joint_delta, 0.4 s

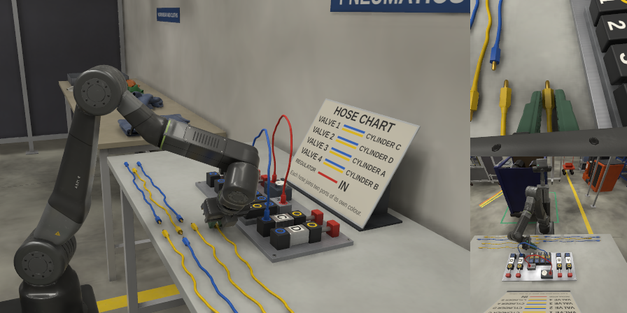R joints 21 28 81 40 89 62, 482 -61 16, 0 69 -73, 100 0 0, 17. Torso joints 282. Base. Camera 69 -1106 551, 39 87 -30, 92 -40 2

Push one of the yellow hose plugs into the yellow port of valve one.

R497493499494498499483 B500500500
